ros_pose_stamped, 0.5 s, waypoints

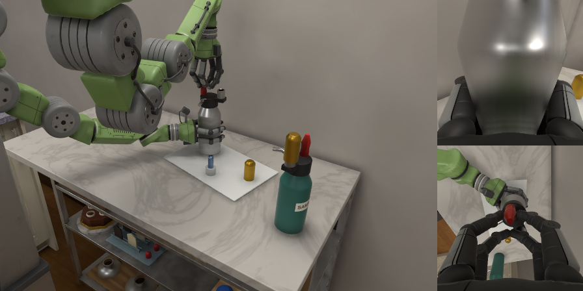R 598 -66 1180, 0 0 -100, 97 -23 0, 18, tips 19 -16 147, 18 17 146, -18 5 143, -18 -6 143. L 636 -101 1011, 68 -73 0, -73 -68 0, 30, tips 18 27 144, 18 -19 143, -18 -20 143, -18 19 143. Base. Camera -293 -674 1556, 74 46 -49, 54 -84 2
right_pose: {position: {x: 0.5982, y: -0.0661, z: 1.1805}, orientation: {x: 0.783, y: 0.621, z: 0.001, w: 0.001}}
right_gripper: {position: 0.0178}
right_thumb: {thumb_x: 0.0187, thumb_y: -0.0163, thumb_z: 0.1466}
right_index: {index_x: 0.0184, index_y: 0.0175, index_z: 0.1465}
right_middle: {middle_x: -0.0184, middle_y: 0.0052, middle_z: 0.1431}
right_ring: {ring_x: -0.0184, ring_y: -0.0062, ring_z: 0.1429}
left_pose: {position: {x: 0.6357, y: -0.1012, z: 1.0106}, orientation: {x: 0.649, y: -0.280, z: 0.649, w: 0.283}}
left_gripper: {position: 0.0302}
left_thumb: {thumb_x: 0.0181, thumb_y: 0.0269, thumb_z: 0.1435}
left_index: {index_x: 0.0184, index_y: -0.0193, index_z: 0.1428}
left_middle: {middle_x: -0.0184, middle_y: -0.0200, middle_z: 0.1430}
left_ring: {ring_x: -0.0184, ring_y: 0.0192, ring_z: 0.1429}
base: {forward: 0.0000, left: 0.0000, turn_left: 0.000}

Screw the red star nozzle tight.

right_pose: {position: {x: 0.5913, y: -0.0624, z: 1.1805}, orientation: {x: 0.900, y: 0.435, z: 0.001, w: 0.001}}
right_gripper: {position: 0.0031}
right_thumb: {thumb_x: 0.0187, thumb_y: -0.0020, thumb_z: 0.1407}
right_index: {index_x: 0.0184, index_y: -0.0025, index_z: 0.1382}
right_middle: {middle_x: -0.0184, middle_y: -0.0043, middle_z: 0.1379}
right_ring: {ring_x: -0.0184, ring_y: 0.0029, ring_z: 0.1381}
left_pose: {position: {x: 0.6353, y: -0.1008, z: 1.0113}, orientation: {x: 0.649, y: -0.280, z: 0.648, w: 0.283}}
left_gripper: {position: 0.0151}
left_thumb: {thumb_x: 0.0187, thumb_y: -0.0020, thumb_z: 0.1301}
left_index: {index_x: 0.0164, index_y: 0.0085, index_z: 0.1329}
left_middle: {middle_x: -0.0214, middle_y: 0.0100, middle_z: 0.1320}
left_ring: {ring_x: -0.0204, ring_y: -0.0078, ring_z: 0.1338}
base: {forward: 0.0001, left: 0.0000, turn_left: 0.000}
